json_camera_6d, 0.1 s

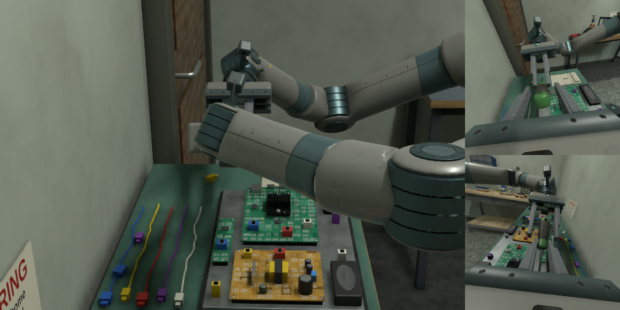R 5 -23 1262, -5 65 -76, -100 0 7, 26. L 4 -18 1224, 6 5 100, 100 0 -6, 64. Base. Camera 629, -2 -92 -39
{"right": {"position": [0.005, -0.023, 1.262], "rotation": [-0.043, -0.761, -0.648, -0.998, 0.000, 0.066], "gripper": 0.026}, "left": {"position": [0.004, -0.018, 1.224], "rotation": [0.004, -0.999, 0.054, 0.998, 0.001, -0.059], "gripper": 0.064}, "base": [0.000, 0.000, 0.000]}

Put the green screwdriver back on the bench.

{"right": {"position": [0.006, -0.023, 1.262], "rotation": [-0.042, -0.760, -0.648, -0.998, -0.001, 0.066], "gripper": 0.000}, "left": {"position": [0.003, -0.018, 1.218], "rotation": [0.006, -0.999, 0.054, 0.998, 0.003, -0.060], "gripper": 0.064}, "base": [0.000, 0.000, 0.000]}
